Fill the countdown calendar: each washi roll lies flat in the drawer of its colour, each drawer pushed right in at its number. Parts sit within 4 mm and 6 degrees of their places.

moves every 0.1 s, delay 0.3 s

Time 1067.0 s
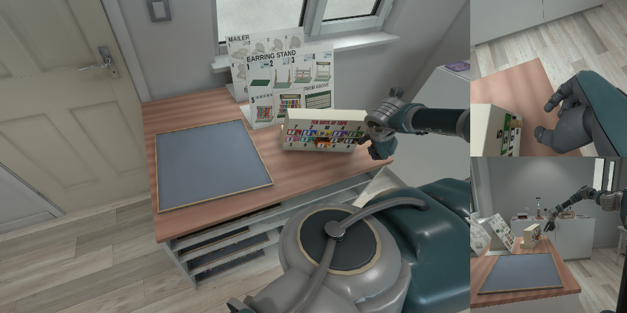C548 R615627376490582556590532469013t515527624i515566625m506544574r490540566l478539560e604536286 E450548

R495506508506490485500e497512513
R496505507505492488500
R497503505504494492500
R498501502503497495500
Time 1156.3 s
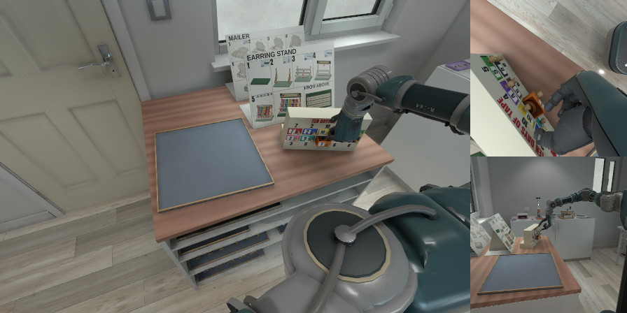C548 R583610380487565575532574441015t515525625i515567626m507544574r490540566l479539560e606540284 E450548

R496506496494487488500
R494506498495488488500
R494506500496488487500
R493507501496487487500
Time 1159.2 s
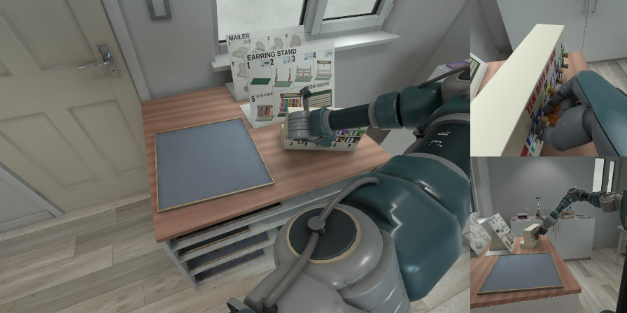C548 R573623388503577564600500496007t515531625i516562626m506544574r490540566l479539560e592540311 E450548

Rt501510496i502489496m501500499r500500499l500500499
Rt502521492i503479490m501500497r500500497l501500497
Rt503529488i505473486
Rm500500497r500500497l501501497
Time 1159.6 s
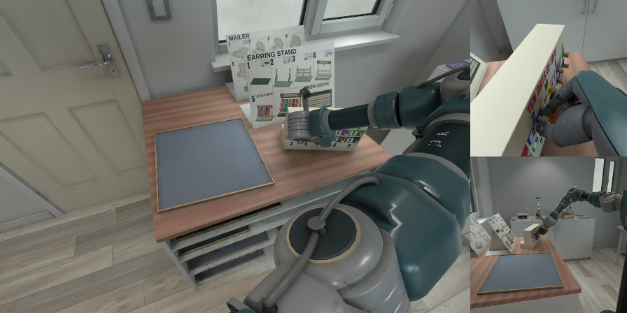C548 R573623388503577564600500496002t515534625i516558627m506544574r490540566l479539560e592540311 E450548

Ri498473486m500500497r500500497l501501497
R499499499500499500500t503526488m500500497
Rt505526488m500500497r500500497l500500498
hold
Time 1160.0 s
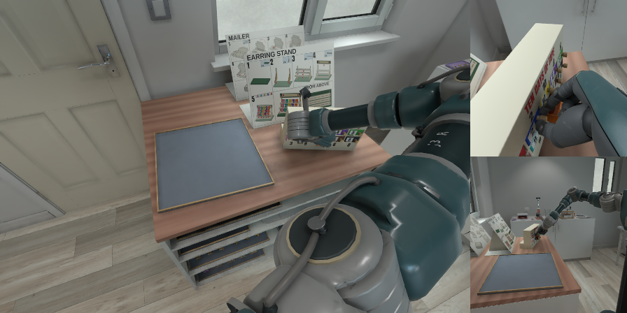C548 R573623389503577564600500495000t516536624i518556626m507544571r490540563l479539557e592540311 E450548

Ri505473486m500500497r500501497l500500498
R499500498
Rm500500497l500501498
R499500497
R499500496m500501498r499501499l500501499
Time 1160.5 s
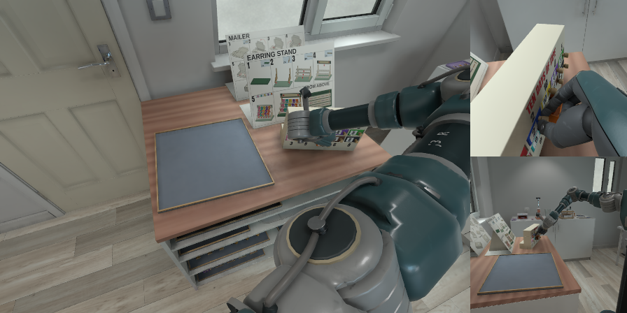C548 R573623389503577564600500496000t515537624i516556626m507544567r490540558l479540553e592540311 E450548

R500500495
R500500495
R500500495m500500499r500502499l500501500
hold
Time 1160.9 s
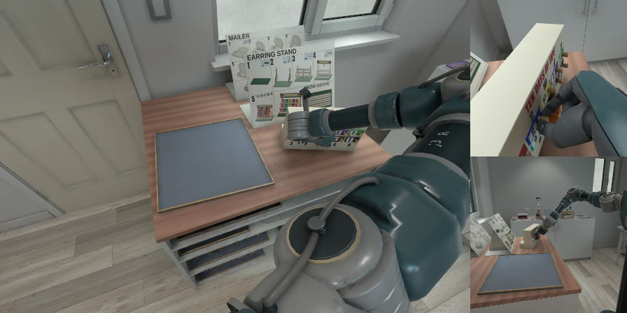C548 R572624388503577564600500496000t516537624i516556625m507544564r490541557l478541551e592540311 E450548

hold
hold
R500500497
R500500496
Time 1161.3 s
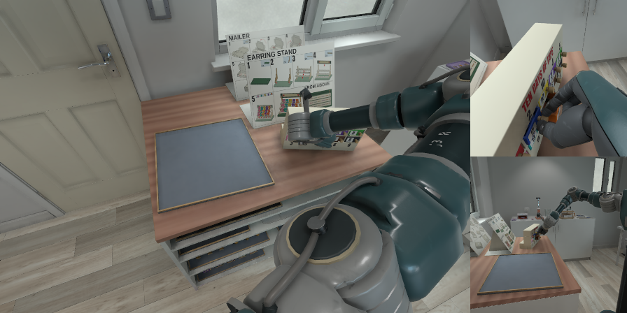C548 R572624387503577564600500496000t516536624i516556625m507545563r490543556l478542551e592539311 E450548

R500500495
R500500494
R500500493
R500500492
R500500492
R500499493
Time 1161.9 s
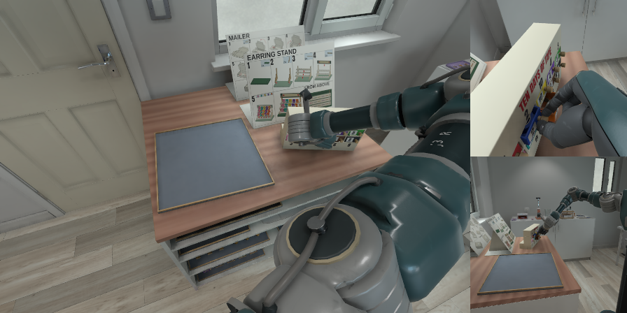C548 R572624386503577564600500496000t516536624i516556625m507545563r490543556l478542551e592539310 E450548

R500499493
R500500493
R500500492
R500500492
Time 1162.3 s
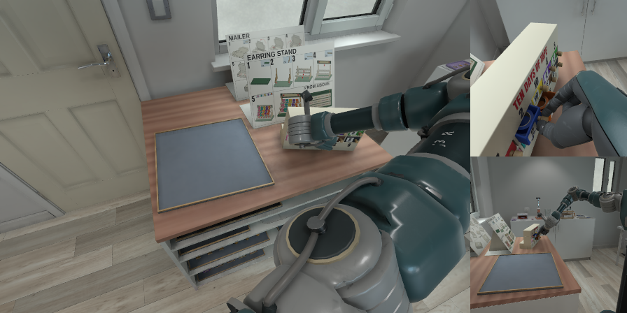C548 R572623384503577564600500496000t516536624i516556625m507545563r490543556l478542551e593538310 E450548

R500499493
hold
R501499496
hold
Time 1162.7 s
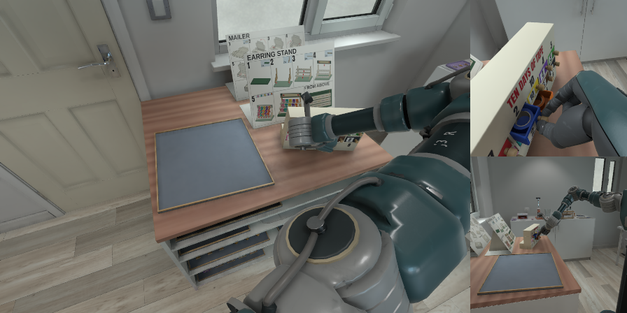C548 R572624382503577564600500496000t516536624i516556625m507545563r490543556l478542551e593538309 E450548

hold
R500500497
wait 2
R500500496
R500500495
R501499494
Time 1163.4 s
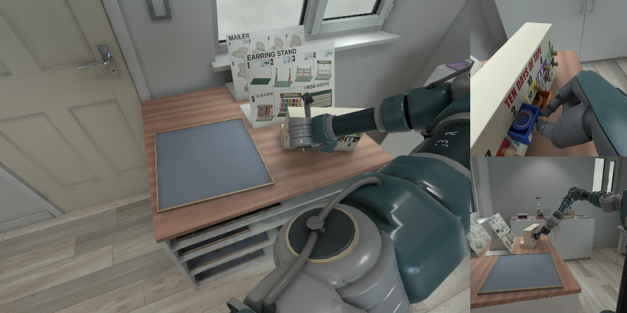C548 R572624381503577564600500496000t516536624i516555625m507545563r490543556l478542551e593537309 E450548

R501499494
R500499493
R500500493
R500500493
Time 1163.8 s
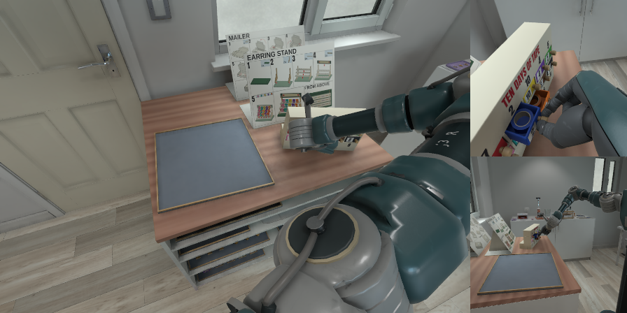C548 R572624380503577564600500496000t516536624i516555625m507545563r490543556l478542551e593537308 E450548

R500500493
R500499493
R501499494
R501499495
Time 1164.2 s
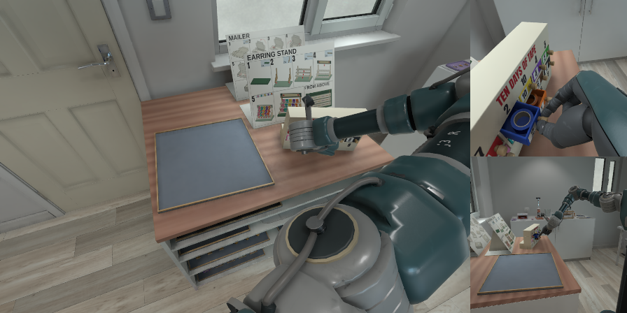C548 R572624379503577564600500496000t516536624i516555625m507545563r490543556l478542551e594537308 E450548

hold
hold
hold
Rt501514495i502487494
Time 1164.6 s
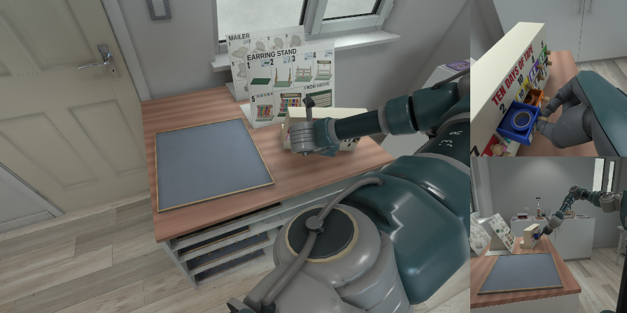C548 R572624377503577564600500496000t516536624i516555625m507545563r490543556l478542551e594536307 E450548

Rt500501500i500499500
Rt500499500i500501500
Rt500499500i500501500
Rt500499499i500501499
Rt500499499i500502499
Rt500493500i499508500m500499504r500498503l501498502
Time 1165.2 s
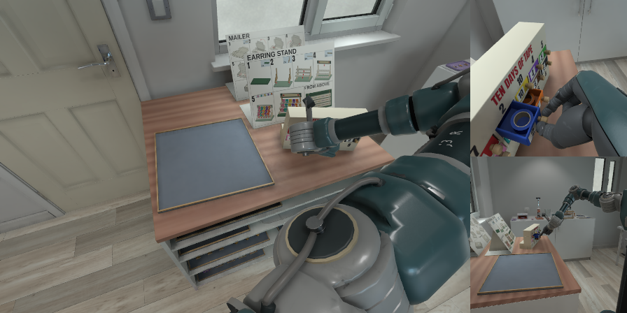C548 R572624377503577564600500496002t516534625i516557626m507545563r490543556l478542551e594536307 E450548

Ri499508501r500499503l500499503
Rt499496500m500499508r500498506l501498506
Rm500500505r500499504
Ri500501500m499501504l500500503
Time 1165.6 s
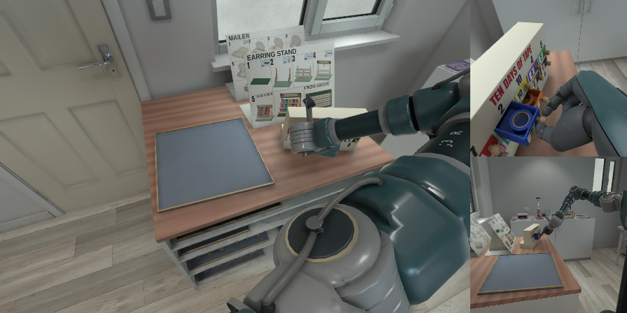C548 R572624377503577564600500496007t516531624i516560625m507545564r490543557l478541552e594536308 E450548

Rm499500502r500500502l500500502
R499498499m500499503r500500502e502503498
R499495498m500500502r500500502
R500490496m500500502r500500502l501500501
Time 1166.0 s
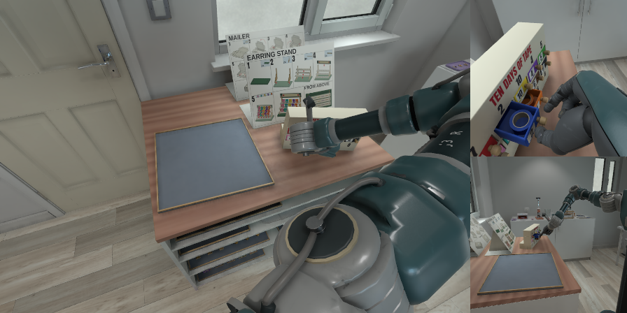C548 R572624377503577564600500496013t515527624i515566626m507544571r490541562l479539557e594536307 E450548

R500484495
R501484497498501502500
R502488501494502505500r500499501
R504492505491503507500t500494501i499506500
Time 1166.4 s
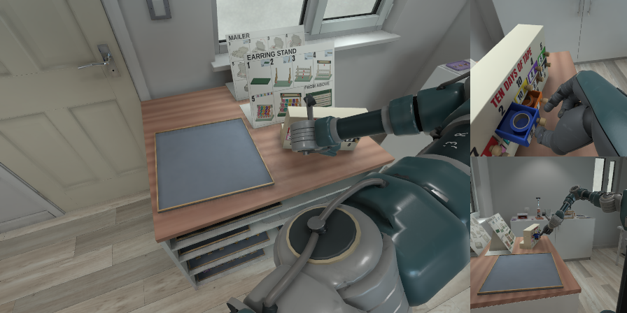C548 R572621376503577564600500496013t515527624i515566626m506543573r490541565l479539559e595535306 E450548

R506495507488504509500t500488501i499512500
R506497508487504510500t501486500i500514500
R506497508488504510500t500490500
R505497507490503508500
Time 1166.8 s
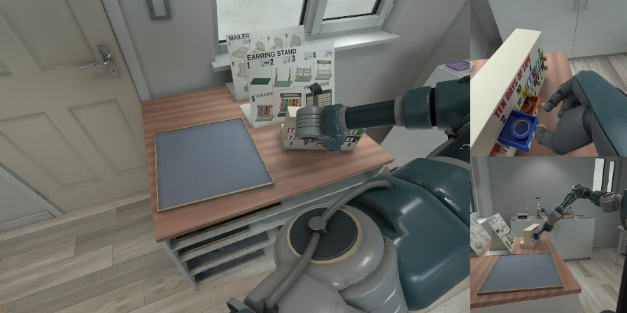C548 R573617377500582558600505493015t515526624i515568626m506543574r490540566l479539559e597533302 E450548

R503498505493502506500
hold
R499499500499501501500
hold
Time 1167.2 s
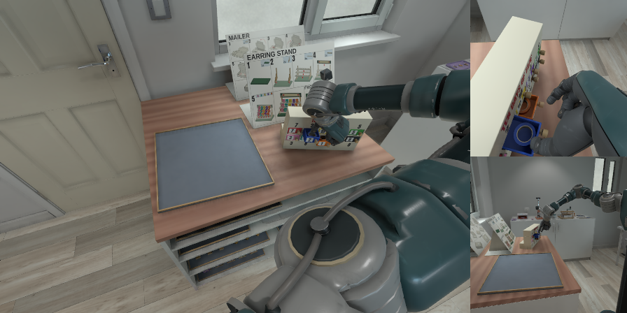C548 R576616380491590543598517485035t515512625i515581626m506543574r490540566l479539559e597533301 E450548

hold
R500500499
hold
hold
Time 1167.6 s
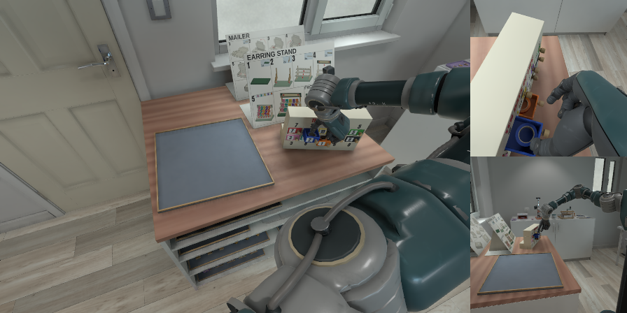C548 R576616380489591540597519483036t515511625i515582626m506543574r490540566l479539559e597533301 E450548

R500500499
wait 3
R501505503
R502511506e498509508
R503513507
R503512505
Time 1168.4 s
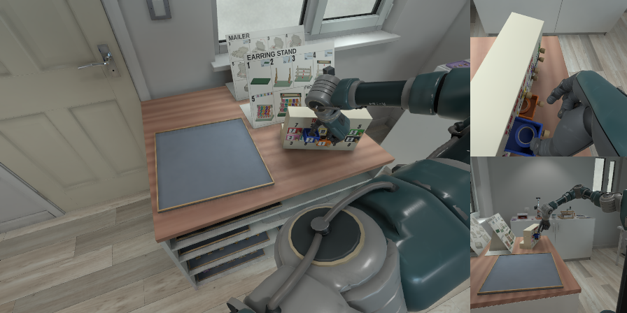C548 R576616380489591540597519483036t515511625i515582626m506543574r490540566l479539559e597533301 E450548

R503512503
R503510503
R501506504
R499502505
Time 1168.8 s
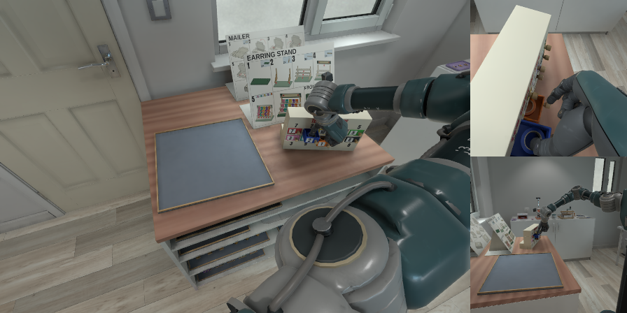C548 R578622383489591540597519483036t515511625i515582626m506543574r490540566l479539559e596536304 E450548

R498500505
R498499504
R498499503
R498498501
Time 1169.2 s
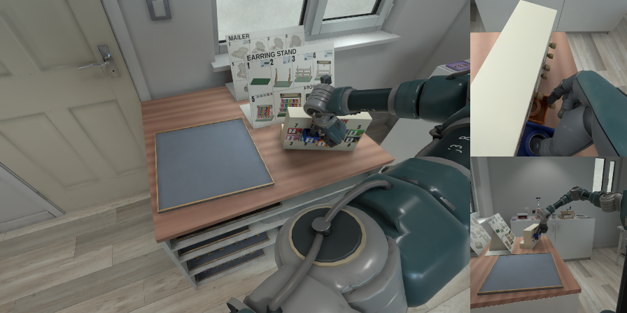C548 R578624385489591540597519483036t515511625i515582626m506543574r490540566l479539559e595537306 E450548

R497492497
R495486493
R494482491500503501500
R492481491499507502500
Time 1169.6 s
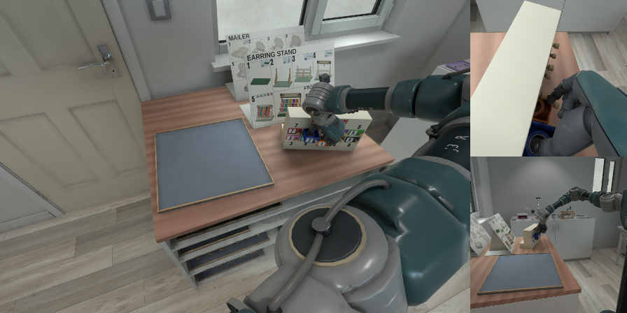C548 R578624387489591540597519483036t515511625i515582626m506543574r490540566l479539559e595538307 E450548

R492481492498511503500
R492482493498514504500
R493487495498512504500
R495492497499508502500
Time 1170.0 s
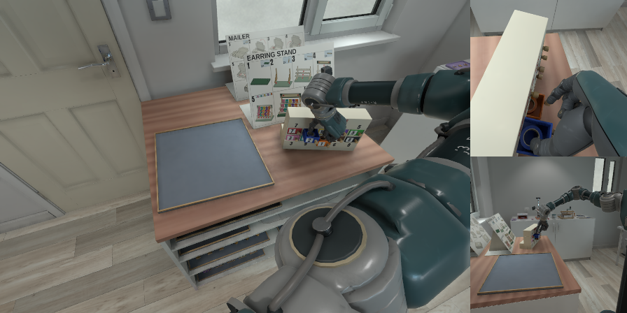C548 R575617384490591540595521477036t515511625i515582626m506543574r490540566l479539559e596536305 E450548

R498496498499504501500
hold
hold
hold
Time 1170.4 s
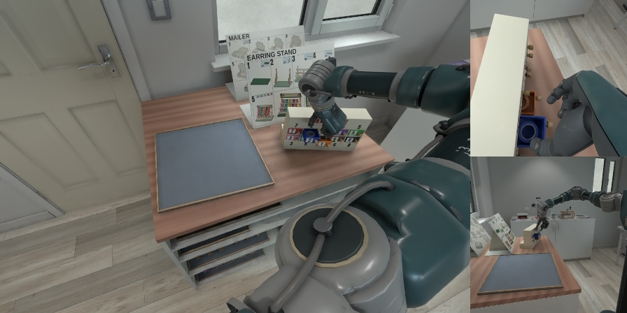C548 R573612382492591540590524463036t515511625i515582626m506543574r490540566l479539559e595537306 E450548

hold
R499499499
hold
R499499500
hold
R499499499
hold
R499499499500501500500t501498500i500503500
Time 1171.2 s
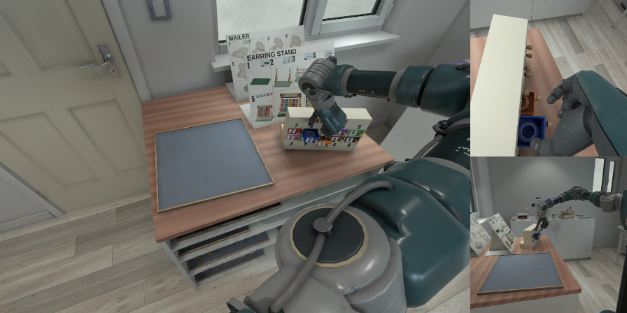C548 R573612382492592539589524462036t515511625i515582626m506543574r490540566l479539559e595537306 E450548

R499498499500503501500t501494500i500507500
R499496499500505502500t500494500e500507502
R499493500499510503500e499508504
R498491500498514505500
R498489501498517506500
R497489501498517506500
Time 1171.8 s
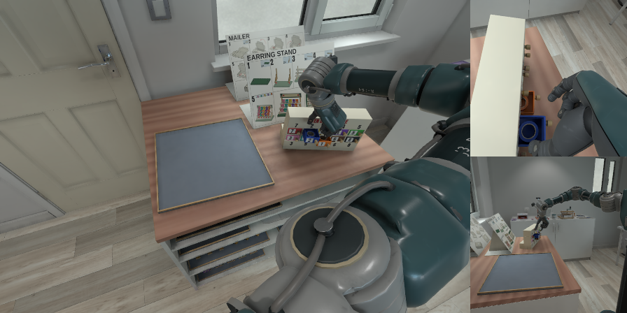C548 R573611382492592539587525458044t515507625i515587626m506543574r490540566l479539559e595538306 E450548

R497489501499517506500
R497489500499517507500
R497491501500518507500
R497492502500518507500
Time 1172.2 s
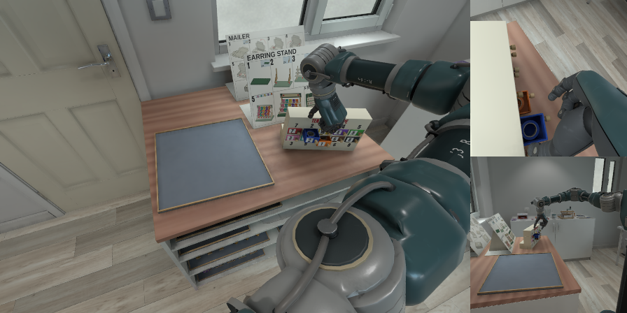C548 R572607383494592538574530439046t515505625i515588626m506543574r490540566l479539559e594540309 E450548

R496496502500517506500
R495500502501517506500
R495503502502517506500
R496505502502517506500
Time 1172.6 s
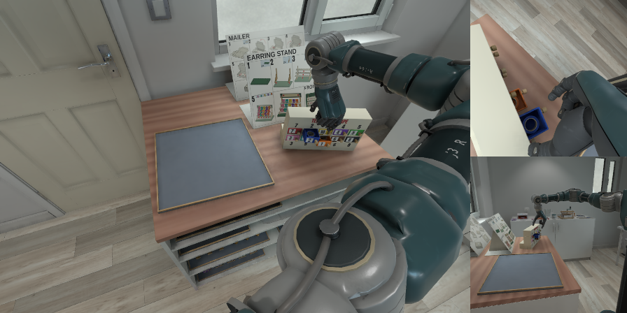C548 R571603384495592539552536423046t515505625i515588626m506543574r490540566l479539559e593542311 E450548

R497508501502517506500
R498509500503517506500
R498509500503517506500e502505498
R498508499503516505500
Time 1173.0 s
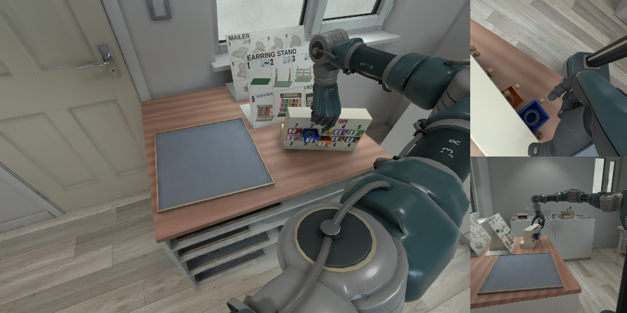C548 R570604385497591542528541413046t515505625i515588626m506543574r490540566l479539559e592543312 E450548

R498506499503512504500
R499504499502507503500
R499502499501503502500
R499500499500501500500
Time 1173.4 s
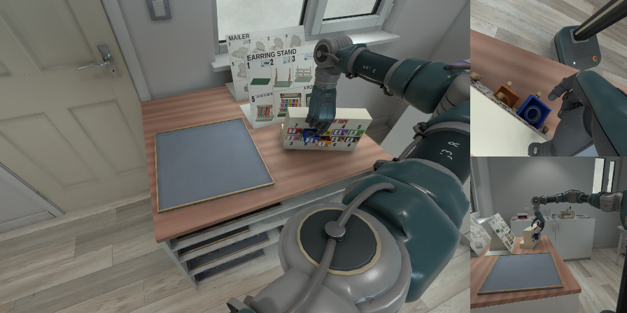C548 R569608386501589546503546411046t515505625i515588626m506543574r490540566l479539559e593544311 E450548

hold
hold
R499503500501500500500
R500507500503500500500
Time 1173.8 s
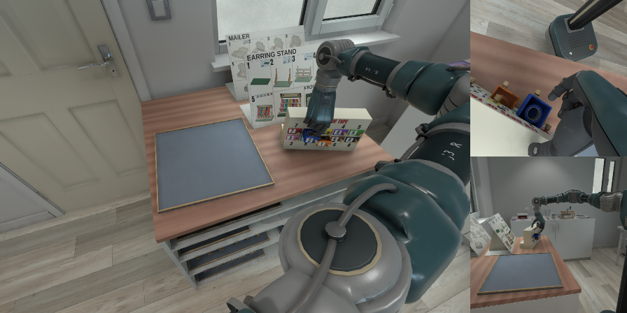C548 R569610386502588547496547412046t515505625i515588626m506543574r490540566l479539559e593544311 E450548

R500511499506500500500
R500512497509500500500
R499513495510500499500
R499515496509500499500
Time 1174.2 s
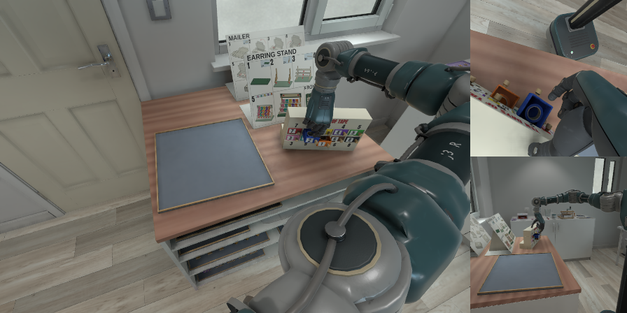C548 R569611386502588548496548413046t515505625i515588626m506543574r490540566l479539559e593544310 E450548

R500515498508500500500t501507500
R500513499506500500500t501511501
R499509501504500499500t501514501
R499504502503499499500t502517501
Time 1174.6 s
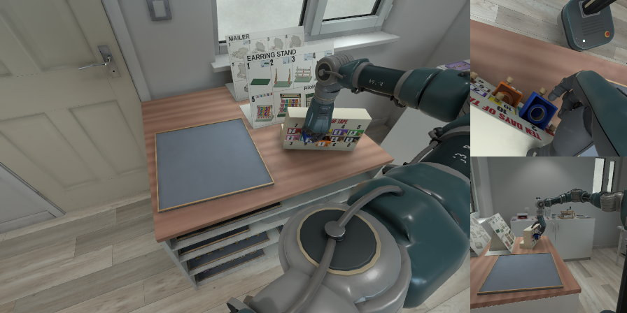C548 R569615386503579561496561421054t514497624i515588626m506543574r490540566l479539559e597542306 E450548

R500502502502499500500t501519501
R500501502501500500500t501519500
R499500502501500499500t501519500i500496500
R499500502502499499500t502519499
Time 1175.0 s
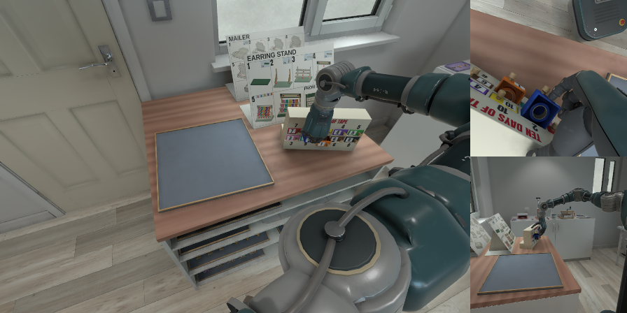C548 R569616387503572569496569428055t515497624i515590625m506543574r490540566l479539559e599541303 E450548

Rt502518500i501492501
Rt501517500i501491501
Ri501490501
Rt501517500i501490501
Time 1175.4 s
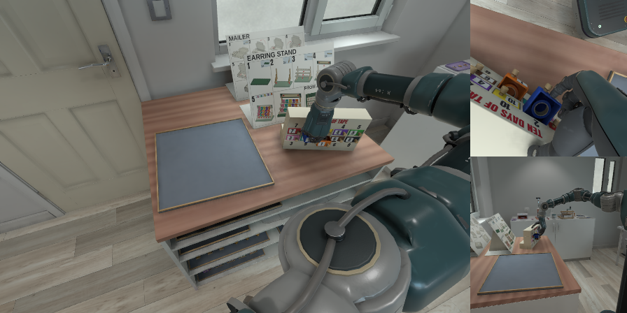C548 R569615388503570572497572430051t515503624i514594625m506543574r490540566l479539559e599540301 E450548

Ri501490501
Ri501490501
hold
Rt501517500i501491501
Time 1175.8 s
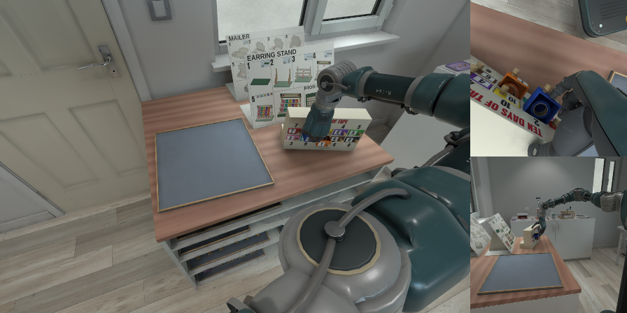C548 R569615388502569572497572431048t515504624i515591625m506543574r490540566l479539559e599540301 E450548

Ri501491500
R500503500501500499500
R500504501502500499500t500518500i500492500
R500504501503500499500
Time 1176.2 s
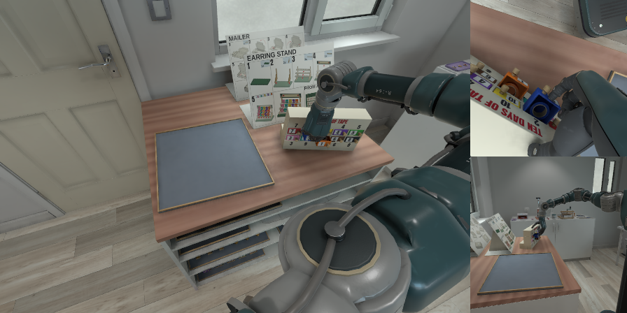C548 R569615388502569572497572431047t515504624i515589625m506543574r490540566l479539559e599540301 E450548

R500505501504500500500
R500505502503500500500t501517499
hold
hold
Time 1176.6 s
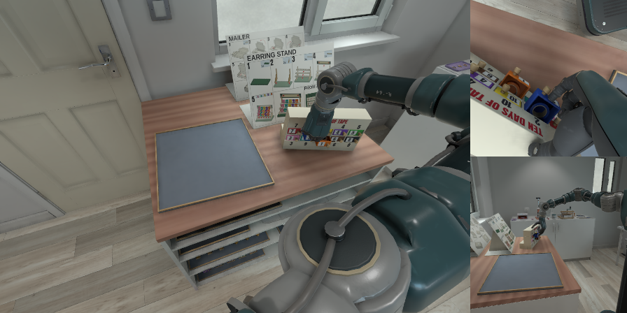C548 R569615388503567574498574433045t515505624i515587625m506543574r490540566l479539559e599540301 E450548

Ri501494500
Ri501494501
R500502500497500500500
R500500500492500500500i501495501
R500496500486500500500t502514500i501497501
